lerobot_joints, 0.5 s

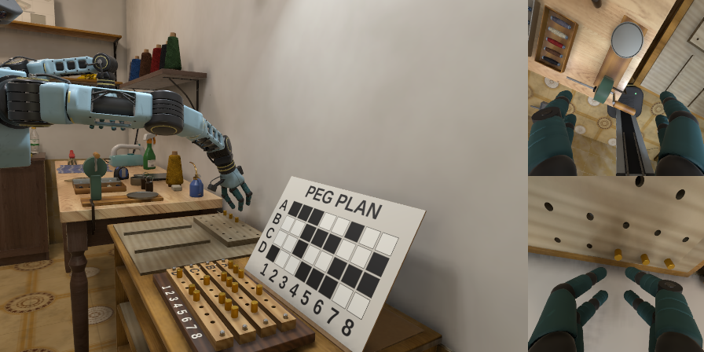R joints 90 43 -112 63 -96 50 129, 666 -364 92, 42 -10 -90, 22 97 0, 23, tips 18 -20 131, 19 20 131, -19 19 131, -19 -19 131. L joints 117 31 -97 89 -67 97 -32, 480 111 339, 0 0 -100, 0 -100 0, 112, tips 19 66 131, 19 -66 131, -19 -66 131, -19 66 131. Torso joints 664. Base. Camera -326 -1101 383, 83 54 -15, 55 -84 4
{"right_j1.pos": 89.8, "right_j2.pos": 43.1, "right_j3.pos": -111.9, "right_j4.pos": 62.6, "right_j5.pos": -96.4, "right_j6.pos": 49.5, "right_j7.pos": 129.4, "right_grip.pos": 21, "right_thumb_x.pos": 18.4, "right_thumb_y.pos": -19.6, "right_thumb_z.pos": 131.0, "right_index_x.pos": 18.6, "right_index_y.pos": 19.8, "right_index_z.pos": 131.0, "right_middle_x.pos": -18.6, "right_middle_y.pos": 19.0, "right_middle_z.pos": 130.7, "right_ring_x.pos": -18.6, "right_ring_y.pos": -19.4, "right_ring_z.pos": 131.1, "left_j1.pos": 117.1, "left_j2.pos": 30.7, "left_j3.pos": -97.3, "left_j4.pos": 88.7, "left_j5.pos": -67.1, "left_j6.pos": 97.2, "left_j7.pos": -32.1, "left_grip.pos": 100, "left_thumb_x.pos": 18.6, "left_thumb_y.pos": 66.1, "left_thumb_z.pos": 131.0, "left_index_x.pos": 18.6, "left_index_y.pos": -66.1, "left_index_z.pos": 131.1, "left_middle_x.pos": -18.6, "left_middle_y.pos": -66.1, "left_middle_z.pos": 131.0, "left_ring_x.pos": -18.6, "left_ring_y.pos": 66.1, "left_ring_z.pos": 131.0, "t1.pos": 663.5, "forward.pos": 0.0, "left.pos": 0.0, "turn_left.pos": 0.0}

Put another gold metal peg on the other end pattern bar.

{"right_j1.pos": 87.0, "right_j2.pos": 40.7, "right_j3.pos": -111.4, "right_j4.pos": 58.5, "right_j5.pos": -95.7, "right_j6.pos": 46.9, "right_j7.pos": 126.8, "right_grip.pos": 21, "right_thumb_x.pos": 18.4, "right_thumb_y.pos": -19.6, "right_thumb_z.pos": 131.0, "right_index_x.pos": 18.6, "right_index_y.pos": 20.3, "right_index_z.pos": 130.6, "right_middle_x.pos": -18.6, "right_middle_y.pos": 19.3, "right_middle_z.pos": 130.8, "right_ring_x.pos": -18.6, "right_ring_y.pos": -19.0, "right_ring_z.pos": 131.0, "left_j1.pos": 117.1, "left_j2.pos": 30.7, "left_j3.pos": -97.3, "left_j4.pos": 88.6, "left_j5.pos": -67.0, "left_j6.pos": 97.2, "left_j7.pos": -32.1, "left_grip.pos": 100, "left_thumb_x.pos": 18.6, "left_thumb_y.pos": 66.1, "left_thumb_z.pos": 131.0, "left_index_x.pos": 18.6, "left_index_y.pos": -66.1, "left_index_z.pos": 131.1, "left_middle_x.pos": -18.6, "left_middle_y.pos": -66.1, "left_middle_z.pos": 131.0, "left_ring_x.pos": -18.6, "left_ring_y.pos": 66.1, "left_ring_z.pos": 131.0, "t1.pos": 663.5, "forward.pos": -0.2, "left.pos": -0.1, "turn_left.pos": 0.0}
